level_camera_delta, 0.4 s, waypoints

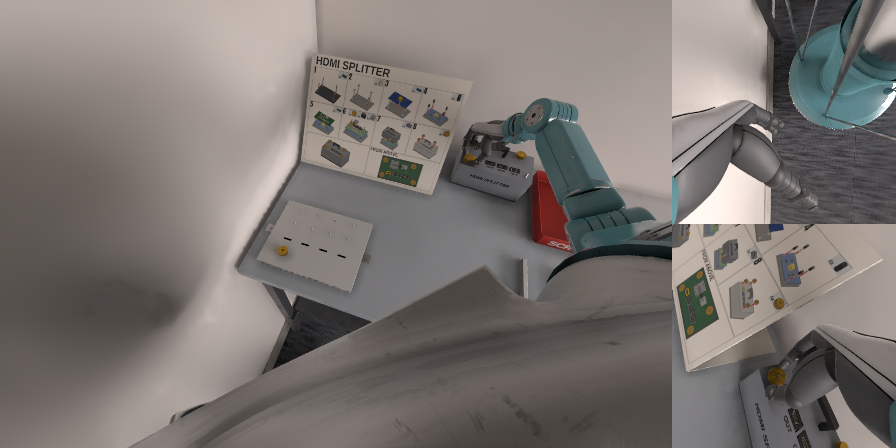R 372 529 561, -1 100 2, -27 -2 96, 17, tips 15 25 124, 16 69 125, 7 44 74. L -208 836 -229, 31 70 -64, 28 -71 -65, 96, tips 15 12 123, 21 -106 124, 4 -106 125. Base. Head -26 57. Camera 1480, 0 84 54, 100 0 0

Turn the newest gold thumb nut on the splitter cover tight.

R500501501499467498501t499499500i500500500m500500500 L500500500 B500500500 E501500
